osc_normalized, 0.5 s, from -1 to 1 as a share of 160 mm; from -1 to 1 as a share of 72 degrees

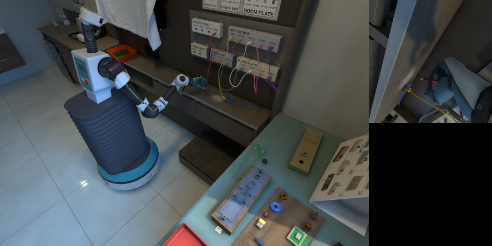R 561 -515 808, 27 -93 -27, 91 34 -25, 0, tips 18 35 106, 19 55 107, 7 44 64, -10 42 57, -22 41 51. Base. Camera -471 -1239 1643, 52 51 -68, 65 -76 -7

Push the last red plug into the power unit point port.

[0.053, 0.086, 0.054, 0.133, -0.240, -0.301, 1.00, 0.003, 0.023, -0.016, 0.006, -0.013, -0.009, 0.000, 0.006, -0.006, 0.000, 0.000, 0.000, 0.000, 0.000, 0.000, 0.000, 0.000, 0.000]
